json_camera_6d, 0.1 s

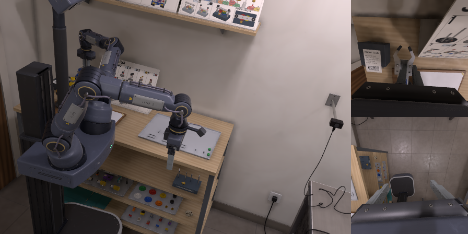R -8 150 1241, -13 84 52, -23 49 -84, 110. L -586 -324 2164, -13 84 53, 92 30 -26, 14. Base. Camera 1136, 13 -84 -52
{"right": {"position": [-0.008, 0.150, 1.241], "rotation": [0.965, 0.228, -0.133, -0.231, 0.486, -0.843], "gripper": 0.110}, "left": {"position": [-0.586, -0.324, 2.164], "rotation": [0.377, -0.449, 0.810, 0.917, 0.305, -0.257], "gripper": 0.014}, "base": [0.000, 0.000, 0.000]}

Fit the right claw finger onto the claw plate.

{"right": {"position": [-0.008, 0.150, 1.241], "rotation": [0.965, 0.228, -0.133, -0.231, 0.486, -0.843], "gripper": 0.110}, "left": {"position": [-0.585, -0.326, 2.163], "rotation": [0.377, -0.448, 0.811, 0.917, 0.305, -0.257], "gripper": 0.029}, "base": [0.000, 0.000, 0.000]}
